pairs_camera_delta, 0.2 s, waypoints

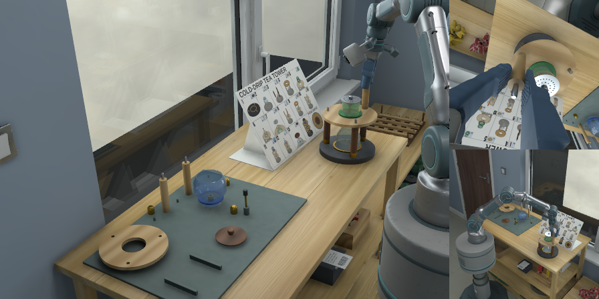R 494 -228 1910, -7 85 52, -45 44 -78, 22. Base. Camera 946, -4 -89 -46

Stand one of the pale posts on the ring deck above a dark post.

position x=+0 y=+0 z=+0 rotation rx=-0.1 ry=+0.0 rz=+0.0 grip=+13
